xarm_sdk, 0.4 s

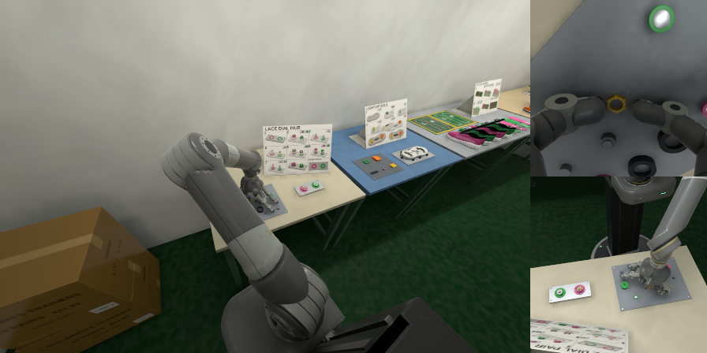R 564 -139 11, 0 0 -100, -81 -59 0, 23, tips 0 -24 158, 30 124 157, 0 22 161, -30 124 157. Camera 10 114 777, 62 -37 -70, -52 -86 0
arm.set_servo_cartesian([563.8, -139.5, 10.6, -179.9, -0.2, -53.9])
arm.set_gripper_position(131)
arm.move_thumb(0.0, -24.4, 158.2)
arm.move_index(30.3, 124.5, 157.2)
arm.move_middle(0.0, 22.4, 160.7)
arm.move_ring(-30.3, 124.4, 157.2)

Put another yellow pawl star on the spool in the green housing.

arm.set_servo_cartesian([563.9, -139.3, 10.7, -179.9, -0.2, -53.9])
arm.set_gripper_position(56)
arm.move_thumb(0.0, -18.0, 158.2)
arm.move_index(30.3, 124.7, 157.5)
arm.move_middle(0.0, 13.2, 160.7)
arm.move_ring(-30.3, 124.6, 157.5)
